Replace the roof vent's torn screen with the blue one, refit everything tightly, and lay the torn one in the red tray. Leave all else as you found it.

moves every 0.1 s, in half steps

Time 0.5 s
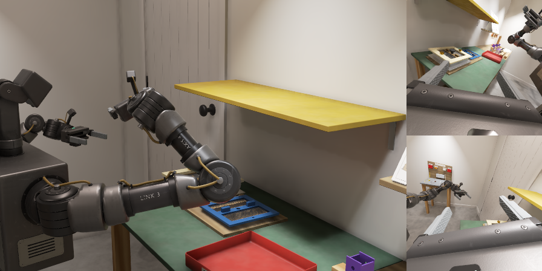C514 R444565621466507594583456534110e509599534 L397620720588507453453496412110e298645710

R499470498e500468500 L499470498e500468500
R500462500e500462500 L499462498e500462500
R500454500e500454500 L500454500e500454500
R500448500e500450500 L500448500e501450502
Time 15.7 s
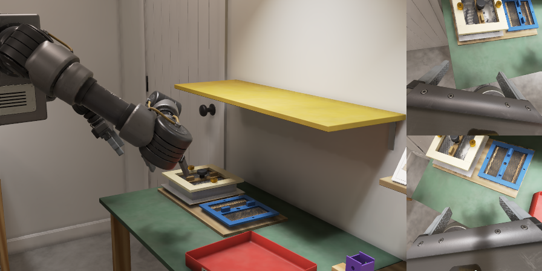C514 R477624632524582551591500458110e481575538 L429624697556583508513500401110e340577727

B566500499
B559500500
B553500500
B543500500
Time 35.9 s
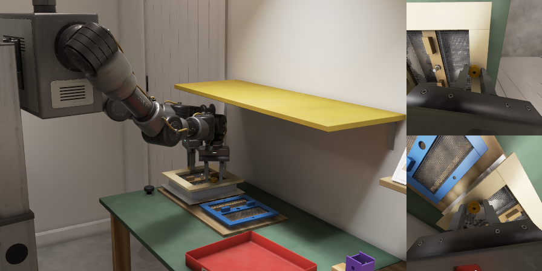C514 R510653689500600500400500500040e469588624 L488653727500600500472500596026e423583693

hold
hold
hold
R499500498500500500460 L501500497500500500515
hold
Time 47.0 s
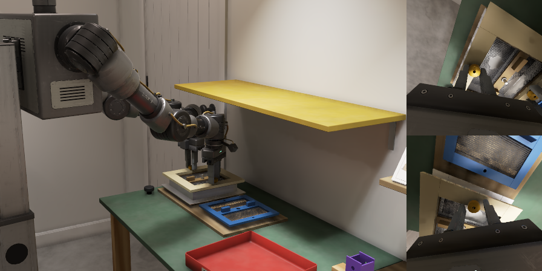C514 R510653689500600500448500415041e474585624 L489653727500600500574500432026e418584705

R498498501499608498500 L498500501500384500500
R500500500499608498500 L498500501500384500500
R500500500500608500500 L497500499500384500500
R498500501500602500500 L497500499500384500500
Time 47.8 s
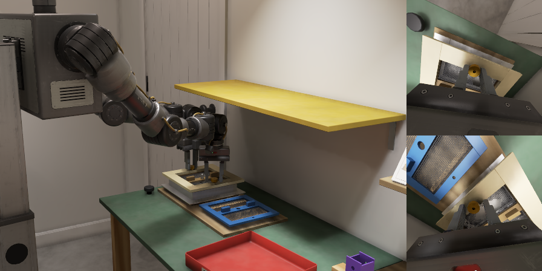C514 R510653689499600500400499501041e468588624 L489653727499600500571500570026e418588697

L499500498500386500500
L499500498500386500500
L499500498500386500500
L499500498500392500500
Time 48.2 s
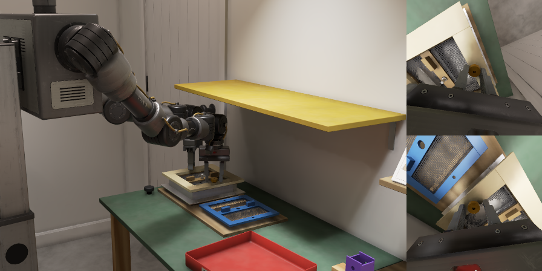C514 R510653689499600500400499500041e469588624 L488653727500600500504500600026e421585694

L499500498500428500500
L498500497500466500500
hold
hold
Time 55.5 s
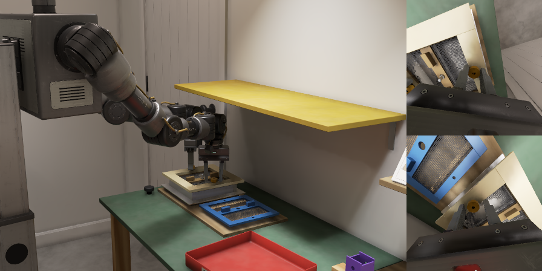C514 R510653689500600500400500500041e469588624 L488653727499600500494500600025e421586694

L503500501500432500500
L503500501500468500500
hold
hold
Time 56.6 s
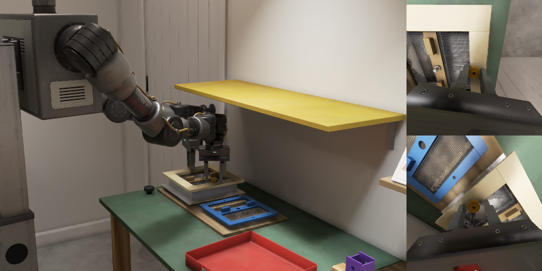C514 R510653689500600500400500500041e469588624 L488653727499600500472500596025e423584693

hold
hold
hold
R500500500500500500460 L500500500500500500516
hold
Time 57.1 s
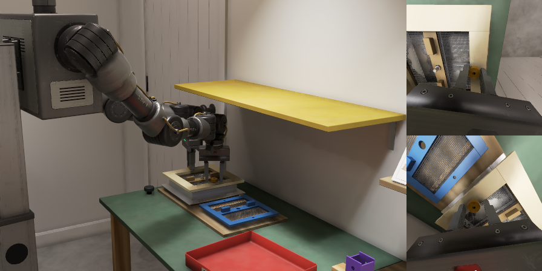C514 R510653689500600500400500500041e469588624 L488653727499600500472500596025e423584693

hold
hold
R500500500500496500500 L500500500500504500500
R500500500500464500500 L501500502499538498500
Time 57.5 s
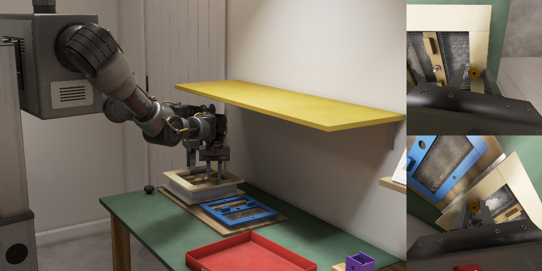C514 R510653689500600500400500499026e469588624 L488653727499600500472500596041e423584693

R500500500500426500500 L501500502499578498500
R500500500500400500500 L501500502500606500500
R500500500500392500500 L501500502500614500500
R501500502500390500500 L500500500500616500500
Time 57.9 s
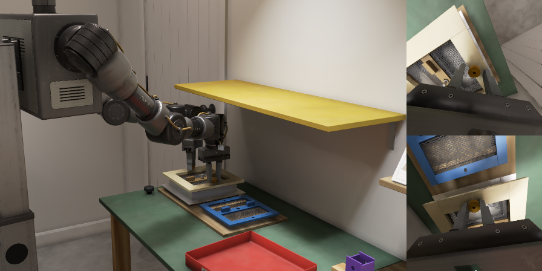C514 R510653689500600499416500447026e472587624 L488652727499600500531500595041e419587695

R501500502500388500500 L498502501500614500500
R503500501500390500500 L500500500499612498500
R501500502500390500500 L501500502499612498500
R501500502501390502500 L501500502500614500500
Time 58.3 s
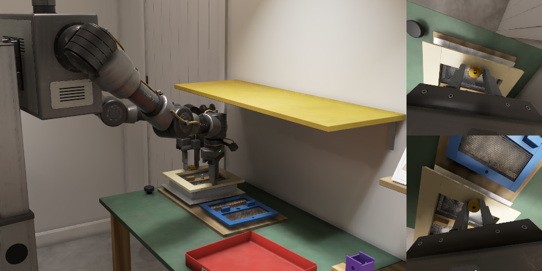C514 R510653689500600500472500404026e478582624 L488653727500600500588500548041e417589698

R501500502501394502500 L501500502500614500500
R501500502500426500500 L501500502500614500500
R501500502500464500500 L501502502498614501500e503488519
R501500502500490500500 L500500500498614501500
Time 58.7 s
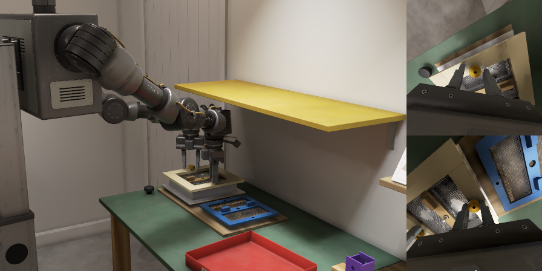C514 R510653689500600500522500402026e482577626 L488653727500600501597500474041e417587703

L500500500498614501500
L500500500500612500500
L501500502499612498500
L500500500500614500500
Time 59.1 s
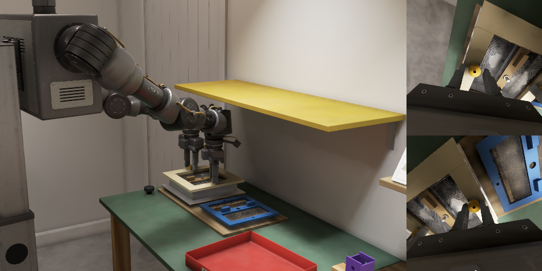C514 R510653689500600500523500403026e482577626 L488653727500600501561501420041e419582708

L500500500498610501500
L500500500498576501500
hold
hold
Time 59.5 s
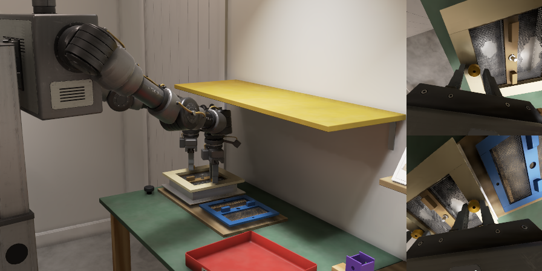C514 R510653689500600500523500403026e482577626 L488653727500600500503500400041e421576712

L500500500500500500500
hold
R501500502500500500515 L500500500500500500460
hold
hold
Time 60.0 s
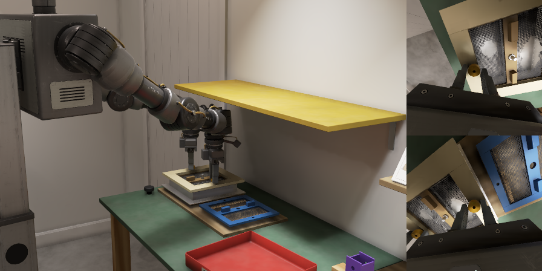C514 R510653689500600500523500403037e482577626 L488652727500600500502500400027e421576712

hold
hold
hold
R500500500500520500500 L500500500500480500500e493512493
R498500501500562500500e480526491 L502500499500438500500
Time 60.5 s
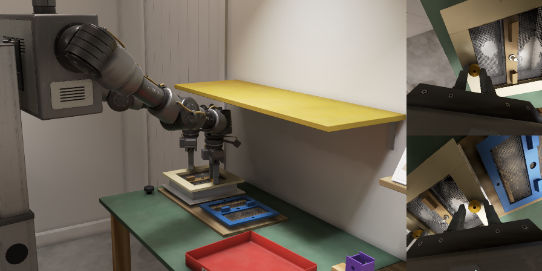C514 R510653689500600500520500402041e482577626 L488652727500600500505500400026e421577711

R498500501500600500500 L502500499500400500500
R497500499500618500500 L500500500500382500500
R502500499500622500500 L500500500500376500500
R502500499500620500500 L500500500500378500500
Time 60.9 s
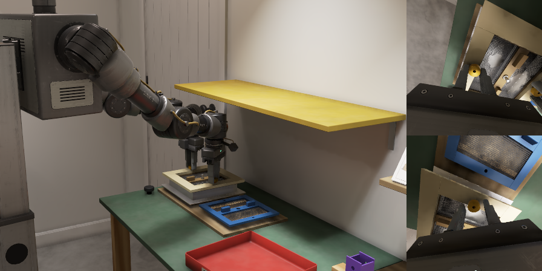C514 R510653689499600500451500413041e476584624 L488652727500600500569500428026e418583706

R500500500499620498500 L500500500502378499500
R498500501499620498500 L498500501500380500500
R497500499499622498500 L498500501500378500500
R500498500499620498500 L498500501500380500500
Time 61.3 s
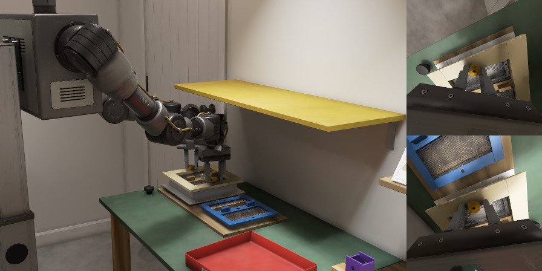C514 R510653689500600500406500465041e471588624 L489652727500600500599500489026e417587701

R498500501500600500500 L498500501500378500500
R498500501500558500500 L497500499500378500500
L497500499500378500500
R500498500499502498500 L497500499500380500500e512496478
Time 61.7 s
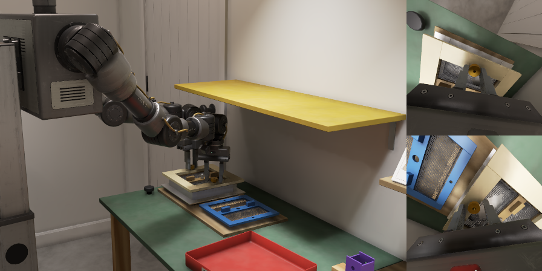C514 R510653689499600500402499520041e468588624 L489652727500600500577500564026e417589698

L497500499500380500500
L499500498500380500500
L499500498500378500500
L499500498500378500500
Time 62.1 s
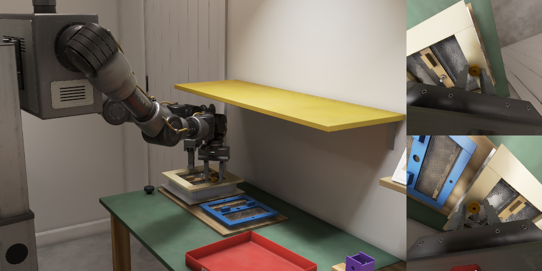C514 R510653689500600500402500520041e468588625 L488652727500600500498500600026e421586694

L498500497500400500500
L500500496500444500500
L500500496500478500500
R499500498
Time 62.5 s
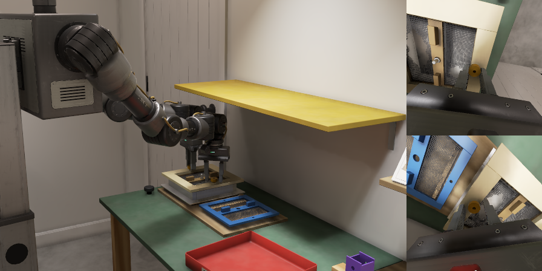C514 R510653689500600500402500520041e469588624 L488652728500600500453500588026e423584693

hold
hold
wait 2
R501498497
hold
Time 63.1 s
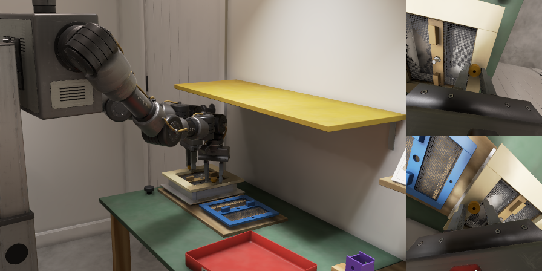C514 R510653689500600500402500520041e468588624 L488652727500600500452500588026e423584693

hold
hold
L500500500500500500500
hold
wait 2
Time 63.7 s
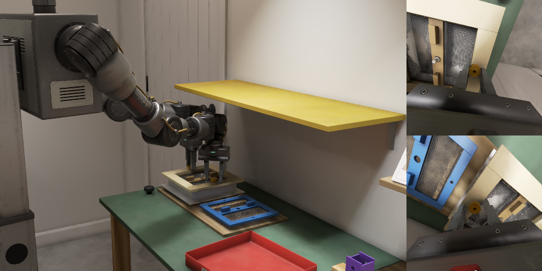C514 R510653689500600500402500520041e468588624 L488652727500600500452500588026e423583693

R498500501500500500460 L499500498500502500515
hold
hold
L500498500
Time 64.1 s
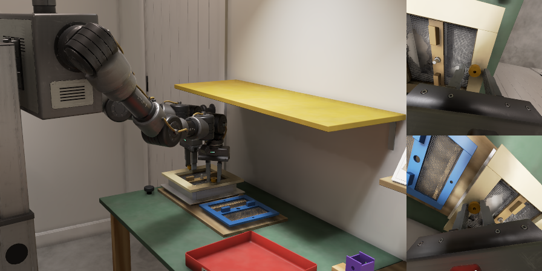C514 R510653689500600500402500520026e468588624 L488652727500600500452500588041e423584693

hold
hold
L500500500
R500500500500470500500 L500500500500532500500
R500500500500426500500 L501502497500574500500
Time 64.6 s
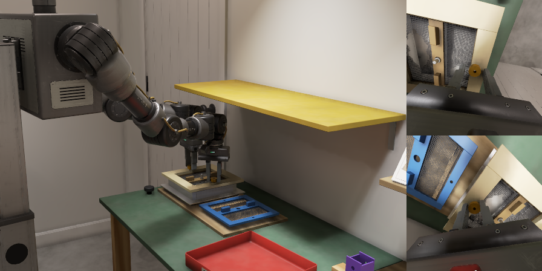C514 R510653689500600500402500519026e469588624 L488652727500600500453500588041e423584693

R500500500500390500500 L501502497500606500500
R500500500500378500500 L499502498500614500500
R499500498500376500500 L500500500500614500500
R499500498500380500500 L498500501500614500500
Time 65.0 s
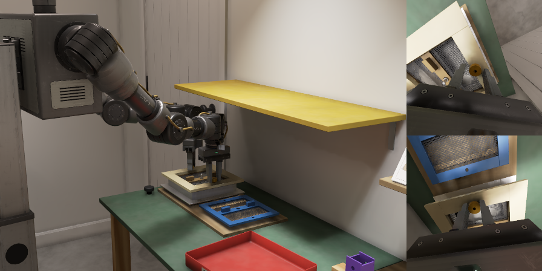C514 R510653689500600500418500443026e473586623 L488653727500600500527500596041e419588695

R499500498500380500500 L498498501500614500500
R499500498500380500500 L500498500500614500500
R499500498500378500500 L500500500500614500500
R499500498500382500500 L500500500500612500500
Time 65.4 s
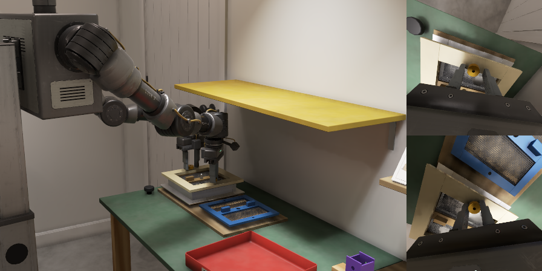C514 R510653689500600500473500404026e479580625 L488652727500600501580500559041e417588699

R499500498498410501500 L499500498498614501500
R499500498498454501500 L499498498498614501500
L500498500497614499500e503488519
L500498500499614498500
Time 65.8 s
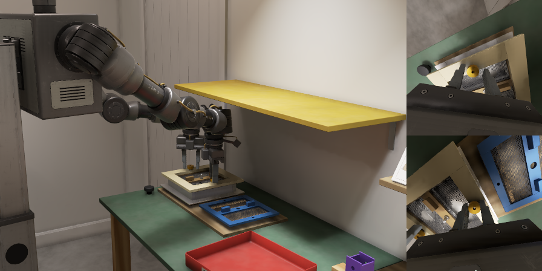C514 R510653689500600500523500403026e482576626 L488652727499600500598501479041e417586703

L500500500500614500500
L500500500500612500500
L500498500500612500500
L499498498500612500500
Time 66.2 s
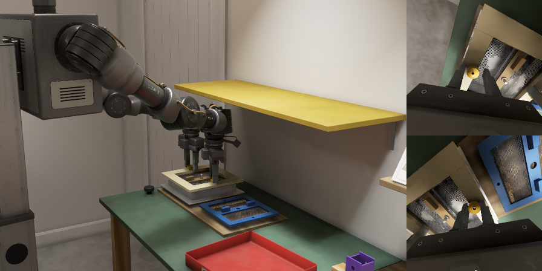C514 R510653689500600500523500403026e482576626 L488653727500600501556501417041e419581708

R500500496 L499498498500582500500
L498500501498542501500
hold
hold
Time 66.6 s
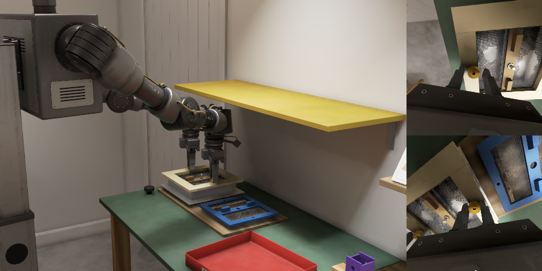C514 R510653689500600500523500403026e482576626 L488653727500600500522500402041e421577711

hold
L501498497
hold
L501498497
L501498497
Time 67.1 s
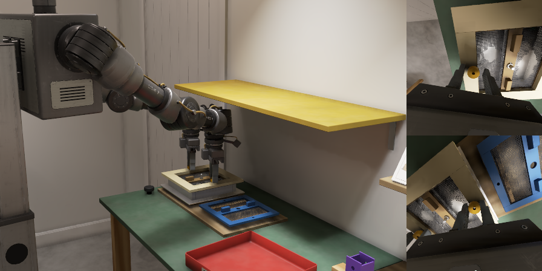C514 R510653689500600500523500403026e482576626 L488652727500600500522500402041e421577711

hold
hold
hold
R499500498500500500500
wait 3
R499500498500500500515 L499498498500500500460
hold
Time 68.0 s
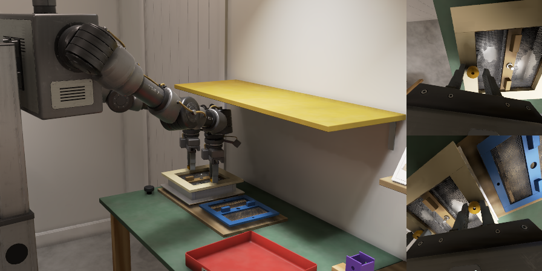C514 R510653689500600500523500403026e482576626 L489652727500600500522500403041e421577711

hold
hold
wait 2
R500498500500508500500 L501500497500492500500
R500498500500542500500 L501500497500456500500
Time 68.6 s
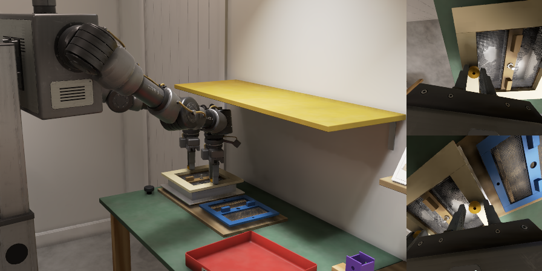C514 R510653689500600500522500402041e482577626 L488652727500600500523500403026e421577711

R500500500500580500500 L501500497499414498500
R501500497500604500500 L501500497500386500500
R501498497500610500500 L501500497500378500500
R499500498500610500500 L502500496500376500500e485536465
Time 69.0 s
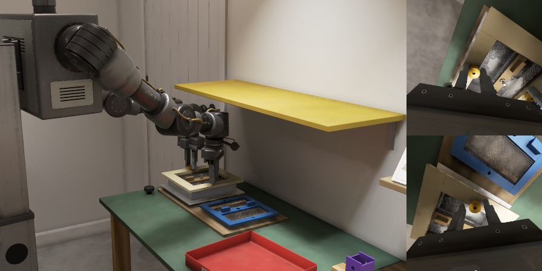C514 R510652689500600500463500407041e478582624 L488652727499600500577500436026e419582707

R499500498500610500500 L502500496502378499500
R500500500500610500500 L502500496500378500500
R502500499500612500500 L502500496500376500500
R500502500499610498500 L502500496500376500500
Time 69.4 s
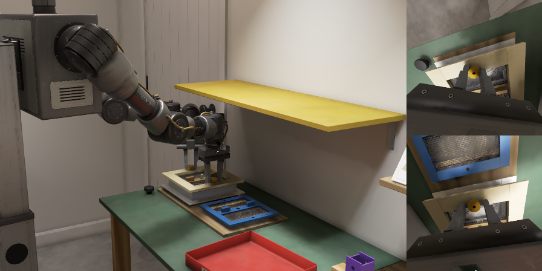C514 R510652689499600500410500455041e473587623 L488652727499600500600501510025e417588701

R502500499499610498500 L502500496500376500500
R500500500500610500500 L502500496500378500500
R500500500500602500500 L503500498500378500500
R500500500500570500500 L505500497500376500500
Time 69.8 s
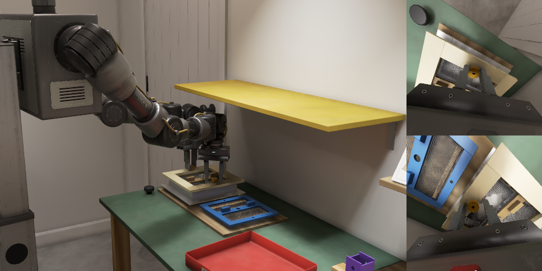C514 R510652689500600500404500526041e469589624 L488652727499600500562501579025e417589697

L504500500500376500500
R502502499500506500500 L504500500499376498500
L504500500501378497500e525482484
L504500500502376499500
